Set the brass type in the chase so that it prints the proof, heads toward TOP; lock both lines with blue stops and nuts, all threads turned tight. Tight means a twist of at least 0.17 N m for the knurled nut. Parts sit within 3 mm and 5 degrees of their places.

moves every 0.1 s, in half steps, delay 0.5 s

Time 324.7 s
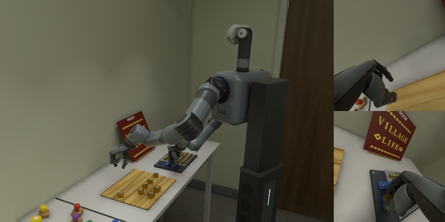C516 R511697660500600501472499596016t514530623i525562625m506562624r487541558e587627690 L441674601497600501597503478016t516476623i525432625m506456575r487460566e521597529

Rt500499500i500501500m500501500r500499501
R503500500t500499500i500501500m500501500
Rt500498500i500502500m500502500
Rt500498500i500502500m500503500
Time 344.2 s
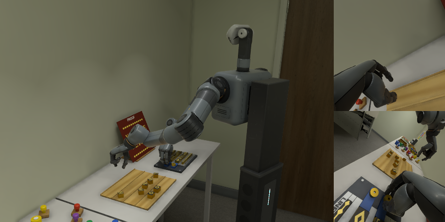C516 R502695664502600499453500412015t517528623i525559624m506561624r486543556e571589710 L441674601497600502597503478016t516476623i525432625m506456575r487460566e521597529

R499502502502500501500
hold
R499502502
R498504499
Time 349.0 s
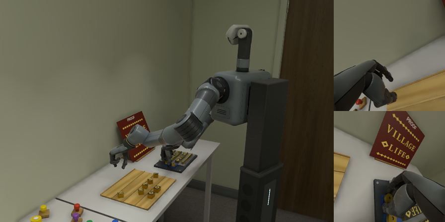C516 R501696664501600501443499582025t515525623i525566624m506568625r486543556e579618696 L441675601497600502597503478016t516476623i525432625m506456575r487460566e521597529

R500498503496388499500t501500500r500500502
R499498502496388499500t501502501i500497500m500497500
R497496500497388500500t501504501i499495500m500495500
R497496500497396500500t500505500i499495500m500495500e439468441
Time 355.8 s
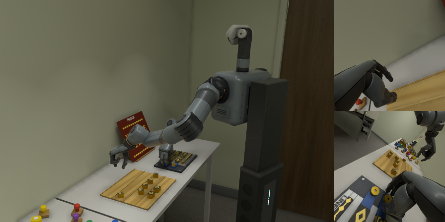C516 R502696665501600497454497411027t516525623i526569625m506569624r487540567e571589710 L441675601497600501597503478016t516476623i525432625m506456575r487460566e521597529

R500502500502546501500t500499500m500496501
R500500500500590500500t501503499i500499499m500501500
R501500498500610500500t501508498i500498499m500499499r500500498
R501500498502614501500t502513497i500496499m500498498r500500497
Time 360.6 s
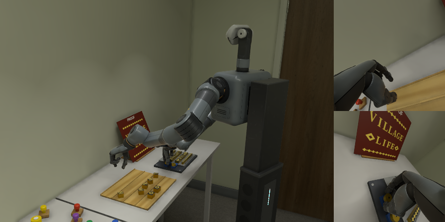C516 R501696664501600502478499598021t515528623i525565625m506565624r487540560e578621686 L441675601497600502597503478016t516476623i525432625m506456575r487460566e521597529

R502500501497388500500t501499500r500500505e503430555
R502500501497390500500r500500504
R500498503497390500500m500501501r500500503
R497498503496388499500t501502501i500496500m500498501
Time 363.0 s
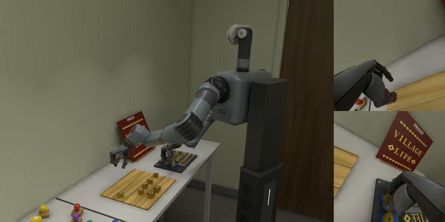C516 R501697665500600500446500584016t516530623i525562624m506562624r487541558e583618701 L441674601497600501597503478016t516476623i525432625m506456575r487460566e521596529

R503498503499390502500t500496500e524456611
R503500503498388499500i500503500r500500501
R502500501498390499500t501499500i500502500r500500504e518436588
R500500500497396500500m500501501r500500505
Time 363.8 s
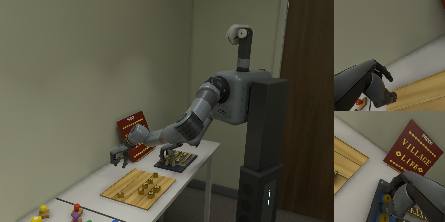C516 R502696665499600501415499553027t515524624i525568625m506568624r487541561e583613707 L441674602497600501597503478016t516476623i525432625m506456575r487460566e521596529

hold
R499500502500492500500
R497502500500454500500e494468513
R499502502499414502500
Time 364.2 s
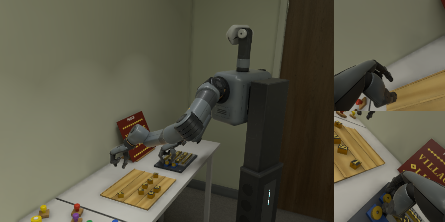C516 R502696665499600500401499516028t516524624i525569625m506569625r487540566e585605716 L441674601497600501597503478016t516476623i525432625m506456575r487460566e521596529

R500500503497394500500
R500500503498388499500t500503500i500497500m500497500
R497498500498388499500t500505500i500495500m500495500
R497496500498396499500t500505500m500495500e446474447
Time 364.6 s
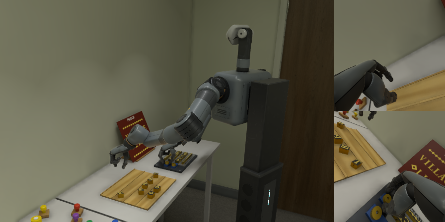C516 R502696665499600499400499509028t516524624i525569625m506569625r487540567e585604717 L441674601497600502597503478016t516476623i525432625m506456575r487460566e521596529

R500498500498432499500t500505500i500495500m500495500
R502502501498478499500t501503499i500499499m500499499
R503502500500540500500t501506498i500498499m500498499r500500498
R501502498500590500500t501510497i500496499m500497498r500500497
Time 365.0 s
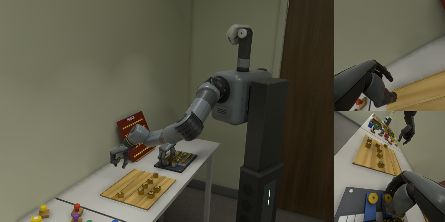C516 R502696665499600498422498437025t516525624i525567625m506567625r487540567e579592717 L441674602497600501597503478016t516476623i525432625m506456575r487460566e521596529

R501500498500610500500t501511497i500496499
R501500496500612500500t502511498i500495499m500497499r500500497
R500500497502612501500r500500497e546576504
R498498496503614500500
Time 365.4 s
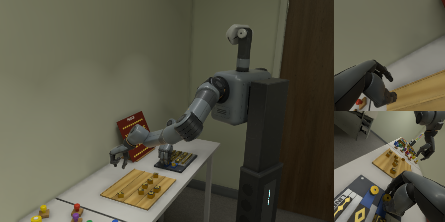C516 R502696665500600497449497414019t517528624i525564624m506563624r487540567e571589710 L441675601497600502597503478016t516476623i525432625m506456575r487460566e521596529

R498498496503614500500m500497499r500500497e507574454
R498500496502612501500
R497500495503612503500t504510497r500500497e484566416
R497498495503612500500t503508498i500496499m500498499
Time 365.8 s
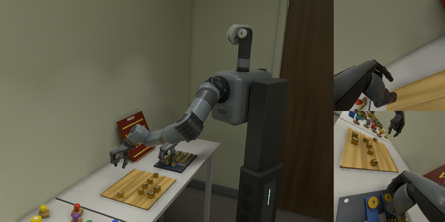C516 R502697665499600498403499476015t515530623i525563624m506561623r487540563e582596719 L441674602497600501597503478016t516476623i525432625m506456575r487460566e520596529

R495498496503612500500t501503500i500499500m500499500r500500501e470546389
R495498496503604500500t500499500i500501500m500501500e465524390
R498498496503568500500t500499500i500502500m500502500
R498498496503522500500t501498500i500502500m500502500
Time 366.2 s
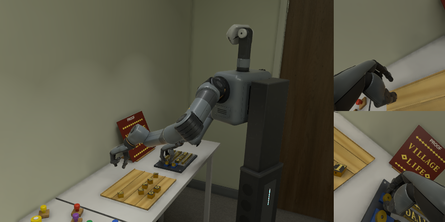C516 R502697665499600499417500555015t515530623i525563624m506560623r487541560e585612711 L441674601497600501597503478016t516476623i525432625m506456575r487460566e520596529

R498496499500460500500t501498500i500503500m500501499e505488544
R500496500499410502500t500496500i500504500m500502499
R503498503499390502500t500497500i500503500m500502499e524456611
R503498503498388499500
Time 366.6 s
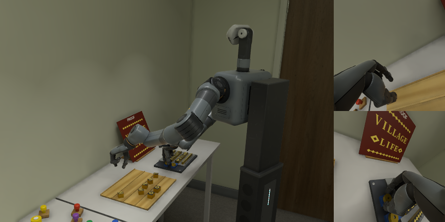C516 R501697665500600501478499598018t514528624i525563625m506562624r487540560e580621690 L441674601497600501597503478016t516476623i525432625m506456575r487460566e521596529

R502500501498390499500m500502500r500500501e518436588
R500500500497390500500t501500500m500502501r500500504
R500500500497388500500t502500500i500501500r500500505e503430555
R500500503497388500500
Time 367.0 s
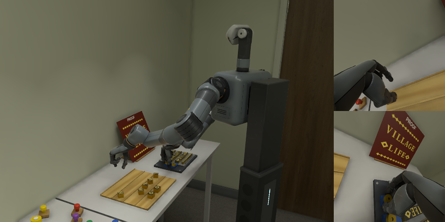C516 R501696665499600501443499582024t515525623i525567624m506565623r487541560e580619696 L441674601497600502597503478016t516476623i525432625m506456575r487460566e521596529

R499500504497388500500r500500503
R499498504497390500500t500503500i500498500m500498500
R499498502497390500500t500505500i500496500m500496500
R497498500498396499500t500505500i500496500e444474445
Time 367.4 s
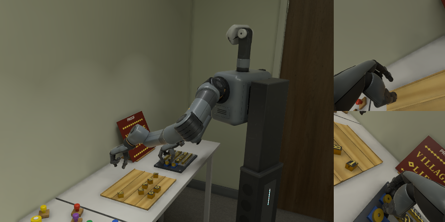C516 R502696665499600500401499514027t515524623i525568625m506568624r487540563e584606714 L441675601497600502597503478016t516476623i525432625m506456575r487460566e521596529

R497498500498432499500t500504500i500495500m500496500
R499500502498480499500t500501500i500500499m500501500
R498502499500542500500t500505499i500499500m500499500r500500499
R498502499500590500500t501509497i500498499m500498499r500500497
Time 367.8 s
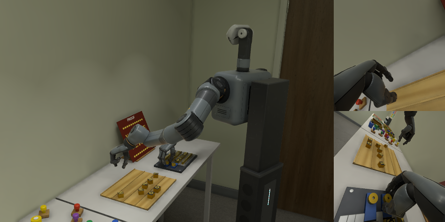C516 R502696665499600498422498437026t517526623i525568625m506567624r487540566e579592718 L441674602497600501597503478016t516476623i525432625m506456575r487460566e521596529

R501502498500610500500t501512496i500496499m500496498
R500500497500612500500t502511497r500500497
R497500497502612501500t502510498i500495499m500497499r500500497e543574502
R497498497503614500500
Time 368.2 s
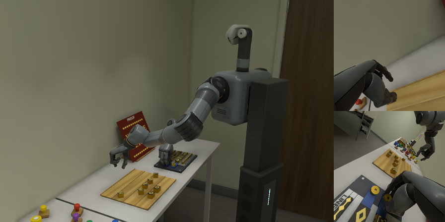C516 R502696665500600497449497414020t517527624i525564624m506564624r487540566e572589710 L441675601497600502597503478016t516476623i525432625m506456575r487460566e521596529

R497498497503614500500r500500497e507574454
R497500497502612501500t503511498r500500497
R497498497503612503500i500495499e484566416
R497498497504614501500t502509498i500496499
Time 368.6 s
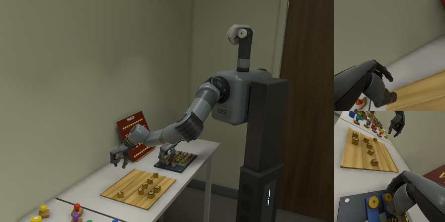C516 R502697665499600498403499476016t516531623i525564624m506562623r487540563e582596719 L441674602497600501597503478016t516476623i525432625m506456575r487460566e520596529

R497498497503614500500t501503499i500499500m500499500r500500501e470546386
R497498497503606500500t500499500i500501500m500501500e464522391
R498498499503568500500t500498500i500501500m500501500
R500498497501522498500t501498500i500502500m500502500
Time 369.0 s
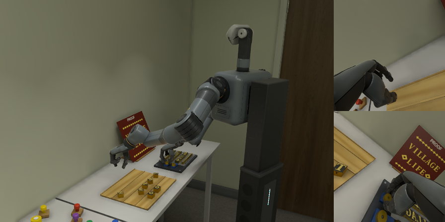C516 R502697665499600499416500555015t515530623i525563624m506562623r487540559e585612711 L441674601497600501597503478016t516476623i525432625m506456575r487460566e520596529

R500498500500460500500t500497500i500502500m500501500
R502496501500410500500t500497500i500503500m500502499e518472596
R503496503499390502500
R502498501497388500500i500501500m500501499e522444602
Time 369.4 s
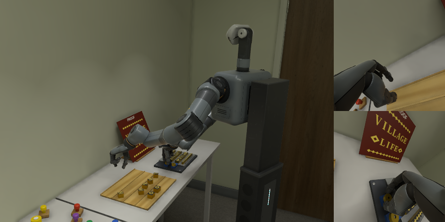C516 R501697665500600501478499598018t515529623i525564625m506564624r487540560e579621689 L441675601497600502597503478016t516476623i525432625m506456575r487460566e521596529

R500500503497390500500t501499500i500501500m500502501r500500503
R500500503497390500500i500501500m500502501r500500505e512432573
R502500501497388500500m500502501r500500505
R502500501497388500500t501499500i500501500r500500504e487430534
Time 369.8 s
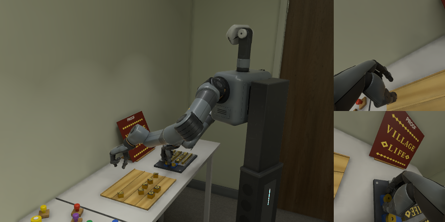C516 R501696665500600502443498582023t515526623i525567624m506566624r487540560e580619696 L441674601497600502597503478016t516476623i525432625m506456575r487460566e521596529

R499500502497388500500
R497498503498390499500t501503500i500498500m500498500
R496498502497390500500t500505500i500496500m500496500
R496498502497396500500t500505500i500496500
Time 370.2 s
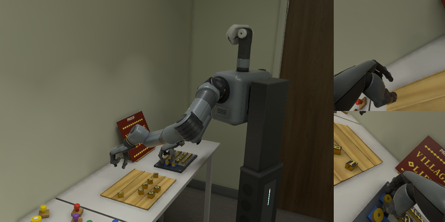C516 R502696665499600500401499514026t516525623i525568625m506568624r487540563e584606715 L441675601497600502597503478016t516476623i525432625m506456575r487460566e521596529

R499498502498432499500t500499500i500495500m500496500
R497500500500480500500t500501500i500499500m500501500
R497502500500542500500t501505499i500499500m500499500r500500499
R500502500500590500500t501510498i500498499m500498499r500500497
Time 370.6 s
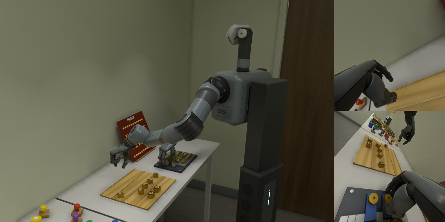C516 R502696665499600498422498437025t517526623i525568625m506567624r487540566e578592717 L441674602497600501597503478016t516476623i525432625m506456575r487460566e520596529

R501502498500610500500t501512497i500497499m500496499
R501500496500612500500t502512497i500495499m500495499r500500497e558566528
R500500494502612501500r500500497
R497500495502614501500i499494499m500497499e525578477
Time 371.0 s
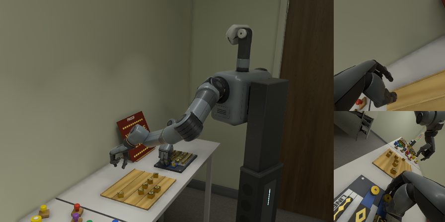C516 R502696665500600497449497414021t517527624i525564625m506564624r487540566e571588710 L441675601497600502597503478016t516476623i525432625m506456575r487460566e521596529

R497498495502614501500t503511497r500500497
R497498495502612501500r500500497e491570433
R497498495502612501500t504512497
R497498495503612500500t503509498i500496498e475556399
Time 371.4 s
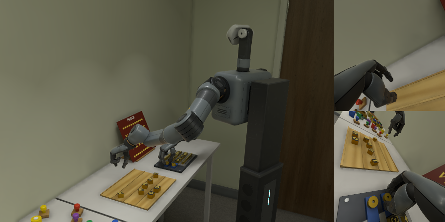C516 R502697666499600498403499476016t515530623i525564625m506562624r487540563e582596719 L441674602497600501597503478016t516476623i525432625m506456575r487460566e520596529

R495498496503614500500t501503500i500499500m500499500r500500501
R495498496503606500500t500499500i500501500m500501500e463524388
R498498496503570500500i500502500m500501500e467500428
R497498497503530500500t501498500i500502500m500502500
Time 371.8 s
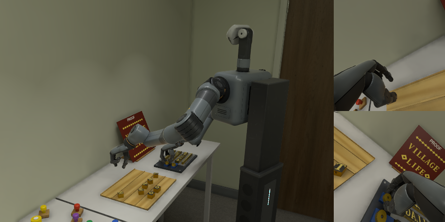C516 R502697665499600500416499555016t515530623i525563625m506561623r487540559e585612711 L441674602497600501597503478016t516476623i525432625m506456575r487460566e520596529

Rt500497500i500502500m500501499
Rt500496500i500503500m500502499
R501500498t500498500i500503500m500502499
hold
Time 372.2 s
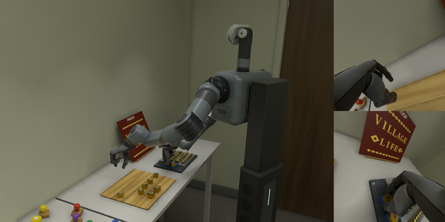C516 R501697665501600501478499598018t514529623i525564625m506563624r487540560e580621689 L441674601497600502597503478016t516476623i525432625m506456575r487460566e521596529

R500500500500492500500t501500500i500502500m500502501r500500502
R499498502500452500500r500500504e509486557
R500496503497410500500e530484595
R505496504497390500500t501499500m500501500
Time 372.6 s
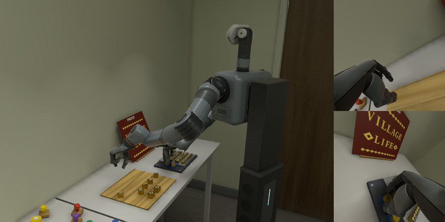C516 R501697665501600502485498599024t514526623i525567625m506565623r487540560e577620685 L441674601497600501597503478016t516476623i525432625m506456575r487460566e521596529

R506498502497388500500r500500502
R502500501497388500500t501499500m500501500r500500502e522444589
R500500500497388500500r500500502
R500500500497388500500r500500502e502428559
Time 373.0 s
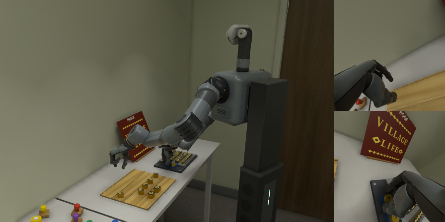C516 R501696665500600502462498592026t515525623i526569625m506568624r487540562e578619690 L441675601498600502597503478016t516476623i525432625m506456575r487460566e521596529

R502500501497388500500
R500498503497388500500
R500498503497388500500t500502500i500497500m500498500
R499496502497388500500t500504500i500495500m500496500
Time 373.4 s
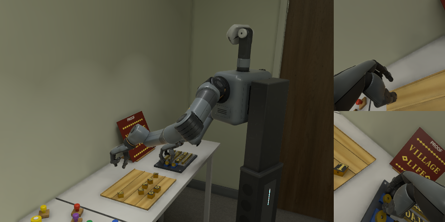C516 R502696665499600500406499535028t516525623i526569625m506569624r487540565e585611711 L441674601497600501597503478016t516476623i525432625m506456575r487460566e520596529

R496496502497396500500m500496500e438466443
R497498500498432499500t500504500i500495500m500496500
R502502501500478497500t501500500i500499500m500501500e492510485
R502502501500540500500t501504499i500499499m500499499r500500499
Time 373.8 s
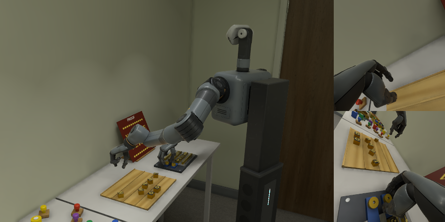C516 R502696665499600499411498454028t516524623i526569625m506569624r487540567e582596719 L441674602497600501597503478016t516476623i525432625m506456575r487460566e520596529

R500502500500590500500t501508498i500498499m500498499r500500497
R501500498500610500500t501510498i500496499m500496499
R500500497502612501500r500500497
R500500497503612500500r500500497e547580503
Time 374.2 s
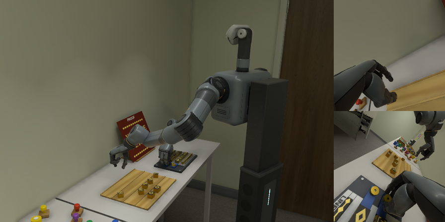C516 R502696665500600497453498412020t516527623i525563625m506564624r487540567e571588710 L441675601497600502597503478016t516476623i525432625m506456575r487460566e520596529

R498500499503614500500t502510497i499494498m500497499r500500497e528578476
R497500497502614501500r500500497
R497500497502612501500r500500497e496572434
R497498497503612500500t503511498
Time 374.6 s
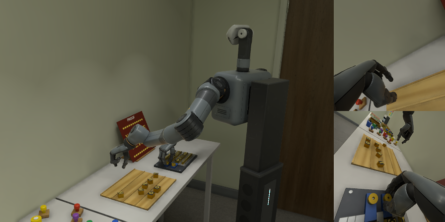C516 R502697665499600498410498457017t516530623i525563624m506562623r487540564e579592718 L441674602497600501597503478016t516476623i525432625m506456575r487460566e520596529

R498498496503612500500t503508498i500496499e474554400
R498498496503612500500t501503500i500499500m500499500r500500501
R498498496503606500500t500499500i500501500m500501500e465524390
R500498497503570500500t500499500i500501500m500501500
